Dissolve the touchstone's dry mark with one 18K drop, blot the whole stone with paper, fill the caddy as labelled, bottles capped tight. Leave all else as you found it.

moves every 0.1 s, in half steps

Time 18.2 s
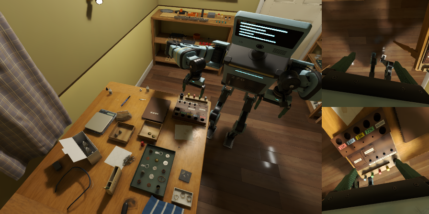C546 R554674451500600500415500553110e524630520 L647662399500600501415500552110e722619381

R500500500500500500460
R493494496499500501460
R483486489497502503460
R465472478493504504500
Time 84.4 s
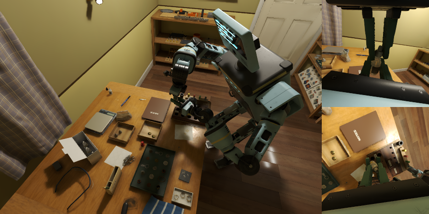C546 R525656425499596527547477585018e553610481 L521661429424500565565500576022e609691339

R498502496500466500500e500494506
R498502496499464499500
R500502497499464499500
R501504499500466500500
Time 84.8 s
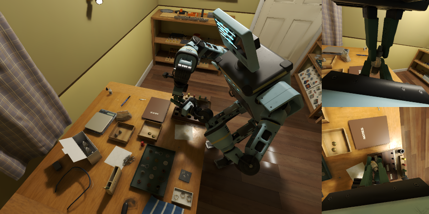C546 R525656424492596526524477594018e553609482 L521661428424500565565500576022e609691339

R503502497500478500500
hold
hold
R500500500500500500500
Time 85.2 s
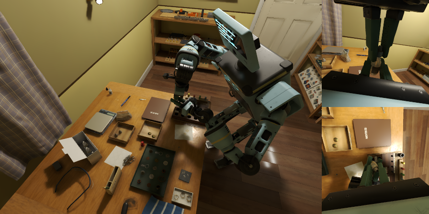C546 R525656424490596526516476596018e553608483 L521661429424500565565500576022e609691339

hold
hold
hold
R500500500500500500500
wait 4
R500500500500500500511
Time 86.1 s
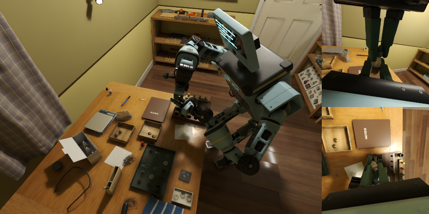C546 R525655425490596526517476596018e553608483 L521661429424500565565500576022e609691339

hold
hold
hold
hold
hold
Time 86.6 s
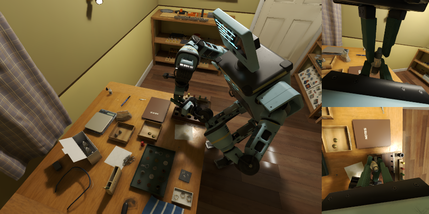C546 R525655425490596526517476596029e553608483 L521661429424500565565500576022e609691339

R500500497496476496500
R501500496488438492500
R501500496486412489500e479500552
R501498499487406488500
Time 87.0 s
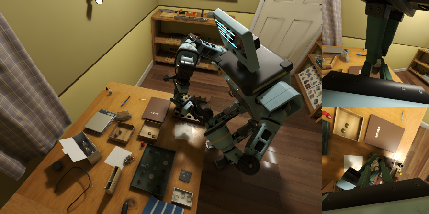C546 R525656424487598514478483596029e550608490 L521661429424500565565500576022e609691339

R501496499490406485500
R500496500494404483500
R499496499495406482500e486520515
R500496500499406480500
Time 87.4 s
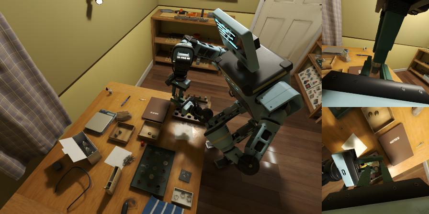C546 R525655424494600501419494558029e546613497 L520661429424500565565500576022e609691339

R500498500502400486500
R501500499501390493500e494518494
R500500500501384499500
R501500501500380500500e496510496
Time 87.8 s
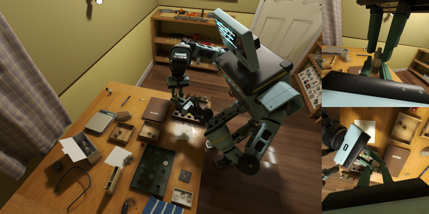C546 R525654424500600500402500482029e544617496 L521661429424500565565500576022e609691339

R500502500500380500500
R500500500500382500500e497508497
R500500500500380500500
R500498500500380500500
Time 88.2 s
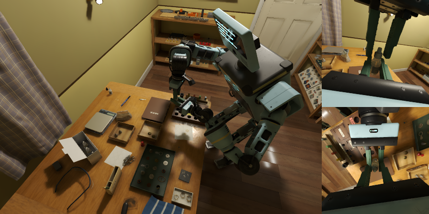C546 R525654424500600500462500407029e544619495 L521661429424500565565500576022e609691339

R500500500500382500500e499506499
R500502500500380500500
R500500500500380500500
R500500500500382500500e499508499
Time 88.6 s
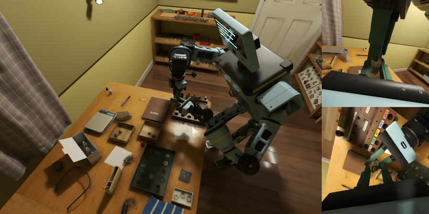C546 R525654424500600500548500412029e543622495 L521661429424500565565500576022e609691339

R500500500500408500500
R500500500500454500500
R501500499500488500500
hold
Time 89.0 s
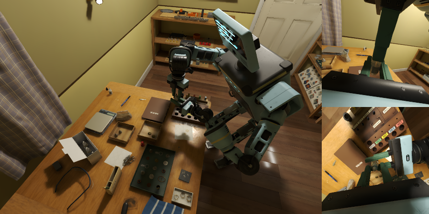C546 R525654424500600500573500431029e543622494 L521661429424500565565500576022e609691339

hold
R499502501500500500471
R497502503e502490507
hold
